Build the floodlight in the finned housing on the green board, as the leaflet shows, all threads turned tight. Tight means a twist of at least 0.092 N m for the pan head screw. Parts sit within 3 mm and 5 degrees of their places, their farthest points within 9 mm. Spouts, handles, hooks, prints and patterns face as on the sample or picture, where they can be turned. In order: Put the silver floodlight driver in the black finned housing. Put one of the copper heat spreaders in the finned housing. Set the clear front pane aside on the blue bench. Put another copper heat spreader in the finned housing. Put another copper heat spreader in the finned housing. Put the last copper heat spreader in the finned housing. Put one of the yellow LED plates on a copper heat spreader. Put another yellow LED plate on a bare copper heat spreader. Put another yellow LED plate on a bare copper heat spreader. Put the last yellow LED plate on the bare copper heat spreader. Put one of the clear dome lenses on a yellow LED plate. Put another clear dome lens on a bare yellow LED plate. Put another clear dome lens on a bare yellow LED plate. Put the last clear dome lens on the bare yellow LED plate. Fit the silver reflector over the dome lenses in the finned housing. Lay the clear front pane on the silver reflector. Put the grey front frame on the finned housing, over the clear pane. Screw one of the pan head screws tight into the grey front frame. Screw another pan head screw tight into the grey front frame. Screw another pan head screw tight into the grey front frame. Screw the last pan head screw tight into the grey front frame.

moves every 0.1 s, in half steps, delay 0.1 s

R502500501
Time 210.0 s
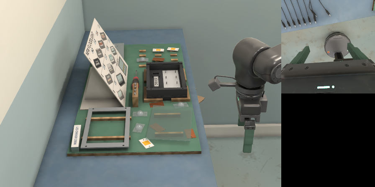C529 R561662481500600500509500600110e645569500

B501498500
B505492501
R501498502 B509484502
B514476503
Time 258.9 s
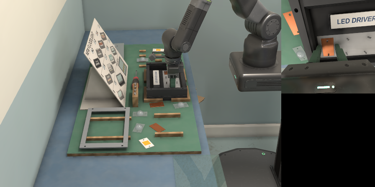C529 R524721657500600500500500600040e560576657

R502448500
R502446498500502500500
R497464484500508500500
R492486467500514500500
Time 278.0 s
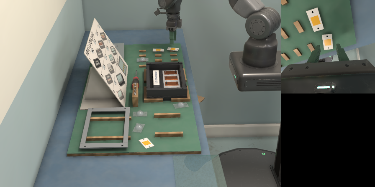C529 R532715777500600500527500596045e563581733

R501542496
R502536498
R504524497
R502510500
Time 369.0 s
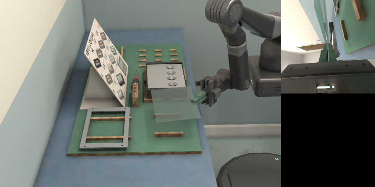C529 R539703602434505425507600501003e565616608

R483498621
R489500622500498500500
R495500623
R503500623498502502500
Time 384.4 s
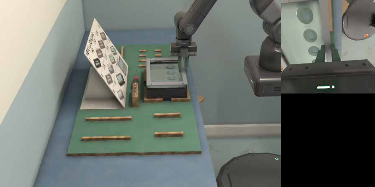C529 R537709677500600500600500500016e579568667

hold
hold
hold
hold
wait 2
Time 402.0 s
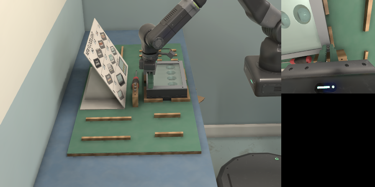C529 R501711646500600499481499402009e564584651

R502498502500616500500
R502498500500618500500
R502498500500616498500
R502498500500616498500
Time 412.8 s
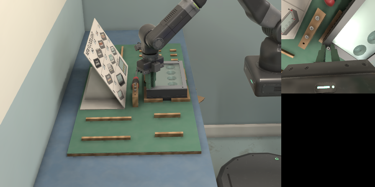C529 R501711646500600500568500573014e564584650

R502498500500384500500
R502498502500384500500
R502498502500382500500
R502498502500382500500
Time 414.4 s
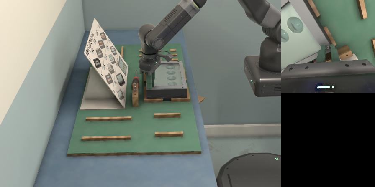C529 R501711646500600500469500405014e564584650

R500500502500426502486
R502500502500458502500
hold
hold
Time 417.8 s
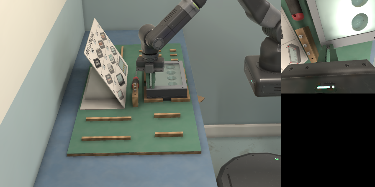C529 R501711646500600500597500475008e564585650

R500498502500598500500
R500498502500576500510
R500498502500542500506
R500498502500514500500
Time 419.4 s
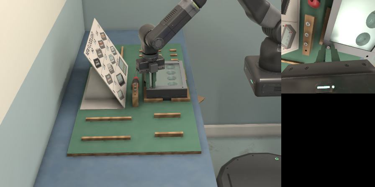C529 R501711646500600500589500545014e564584650

R502500502498384500500
R500500502498384500500
R500498502500384502500
R502498500500384502500
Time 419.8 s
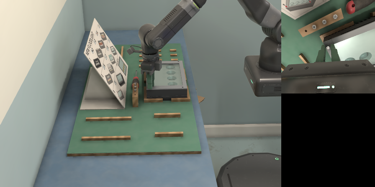C529 R501711646500600499521501598014e564585651

R502498500500384500500
R502498502500384500500
R502498502500384500500
R502498502500384502500
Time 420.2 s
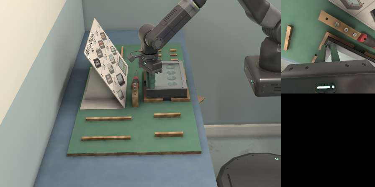C529 R501711646500600499437501578014e564584650

R502498502500384502500
R502498502500384500500
R500500500500384500500
R500500500500384500500
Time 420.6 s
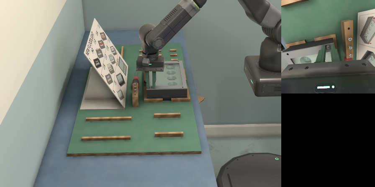C529 R501711646500600500400500501014e564584650

R502498502500384502500
R502498502500384502500
R502498502500384500500
R502498500500386500500
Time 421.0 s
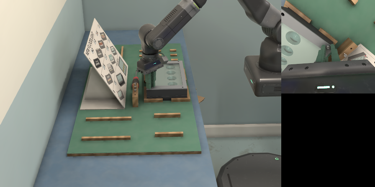C529 R501711646500600500436500423014e564584650

R502500502500402500500
R502500502500426500486
R502500502498460500500
hold
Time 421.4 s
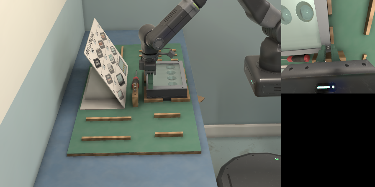C529 R501711646500600500504500400014e564585650

R500498502500498500500
hold
hold
R500498502500530500500
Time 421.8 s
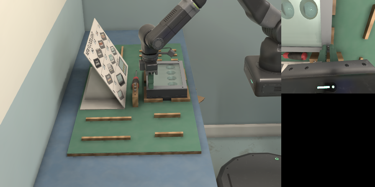C529 R501711646500600500510500401008e564585650

R500498502500564500500
R500498502500590500500
R500498502500606500500
R500498502500614500500
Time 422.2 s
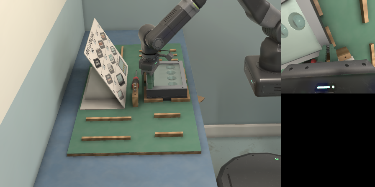C529 R501711646500600499459500409008e564585650

R500498500500618500500
R500498500500618500500
R500498500500616500500
R500498500500616500500
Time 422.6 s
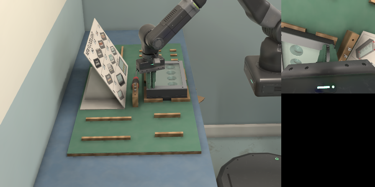C529 R501711646500600499403500474008e564585650

R500498500500616500500
R500498500500618500500
R500498500500618500500
R500498500500616500500
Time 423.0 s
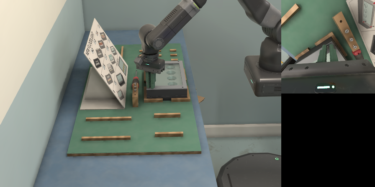C529 R501711646500600500419500559008e564585650

R500498500500616500500
R500498500500618500500
R500498500500618500500
R500498500500616500500
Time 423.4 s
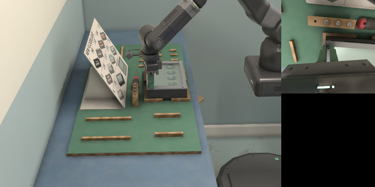C529 R501711646500600500494500600008e564585650

R500498502500616500500
R500498502500616500500
R500498502500618500500
R500498502500618500500
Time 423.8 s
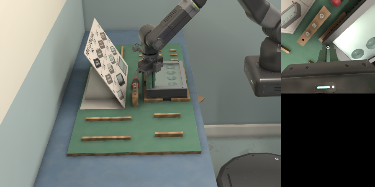C529 R501712646500600500573500568008e564585650

R500498502500616500500
R500498502500616500500
R500498502500614500500
R500498502500598500500
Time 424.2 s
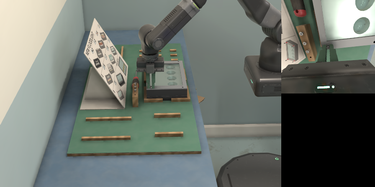C529 R501712646500600500599500486008e564585650

R500498502500574500500
R500498502500542500500
hold
hold
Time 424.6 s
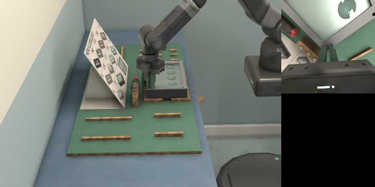C529 R501712646500600499582500443008e564585650

hold
R500498502500530500500
R500498502500558500500
R500498502500560500500
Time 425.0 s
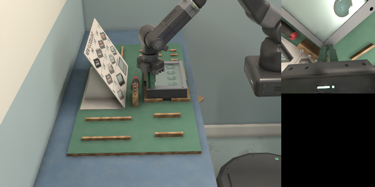C529 R501712646500600499573499431008e564585650

R500496502500548500510
R500496502500528502507
R500498502500512502500
R502498502
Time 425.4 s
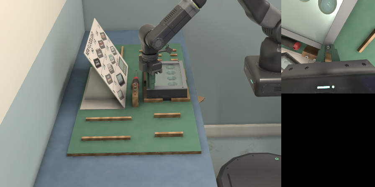C529 R501711646500600499550500414018e564585650

hold
hold
hold
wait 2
R502498502500472500500
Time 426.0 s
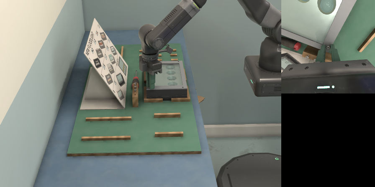C529 R501711646500600500549500413015e564584650

R502496502500444500500
R502496502500422500500
R502498500500404500500
R502500500500398500500
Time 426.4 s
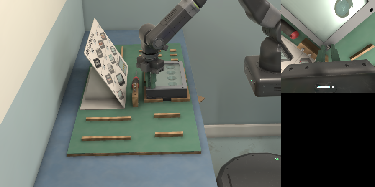C529 R501711646500600500583500445015e564584650

R502500502500396500500
R502498502500396500500
R502498502500398500500
R502498502500398500500
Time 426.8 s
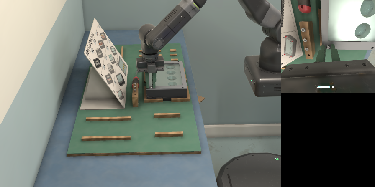C529 R501711646500600500598500521015e564584650

R502498502500396500500
R502498500498396500500
R502498500498396500500
R500498502500396502500
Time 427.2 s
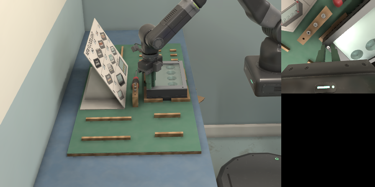C529 R501711645500600499554500584015e564584650

R500498502500400502500
R502500502500414500500
R502502502500434500485
R502500502500464500500
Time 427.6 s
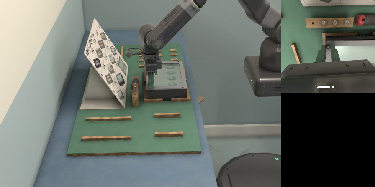C529 R501711646500600500487500599015e564584650

R502498500500488500500
hold
hold
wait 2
R502498502500526500500
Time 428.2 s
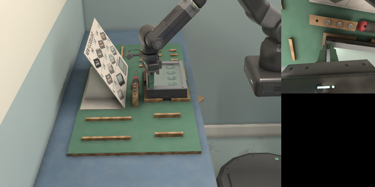C529 R501711646500600500477500597009e564585650

R502498502500554500500
R502498502500578500500
R502498500500594500500
R502498500500600500500
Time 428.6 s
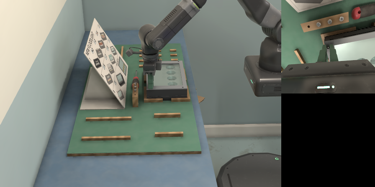C529 R501711646500600500522500598008e564585650

R500498500500604500500
R500498500500604500500
R502498500500602500500
R502498500500602500500
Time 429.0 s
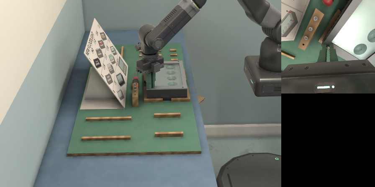C529 R501711646501600500584499555008e564585650

R502498500498602502500
R500498502500604502500
R500498502500600500500
R502498500500584500500
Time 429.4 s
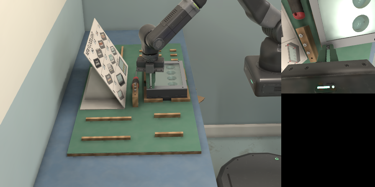C529 R501711646500600500598500481008e564585650

R502498502500566500500
R502498502500538500500
R502498502500514500500
hold
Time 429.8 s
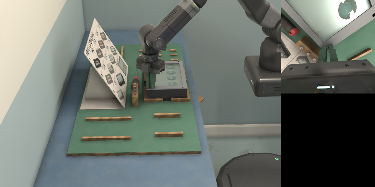C529 R501711646500600500583500445007e564585650

hold
R500498502500530500500
R500498502498560500500
R500498502498562500500
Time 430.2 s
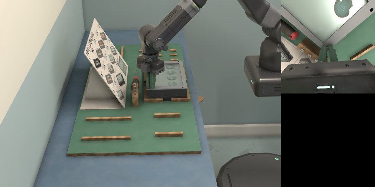C529 R501711646500600500573500432007e564585650

R500498502500548500510
R502498502500528500507
hold
hold
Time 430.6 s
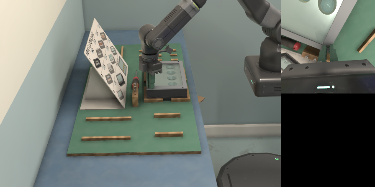C529 R501711646500600499550499413015e564585650

hold
hold
R500498500500474500500
R500496500500444500500
R502496500500420502500
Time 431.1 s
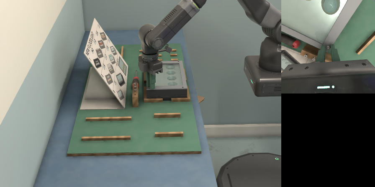C529 R501711646500600499562499421015e564585650

R502498502500406502500
R502498502500398500500
R502498502500396500500
R502498502500398500500
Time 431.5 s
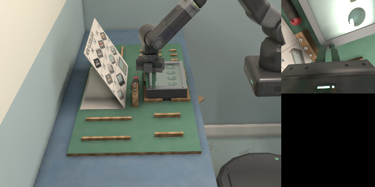C529 R501711646500600500598500482015e564584650

R502498502500398500500
R500500500500396500500
R500500500500396500500
R502498502500398500500
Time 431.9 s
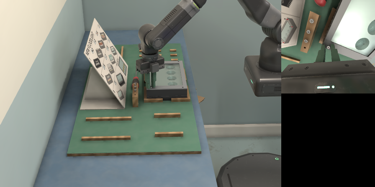C529 R501711645500600500582500557015e564585650

R502498502500398500500
R502498502500396500500
R502498502498400500500
R502500502498416500500
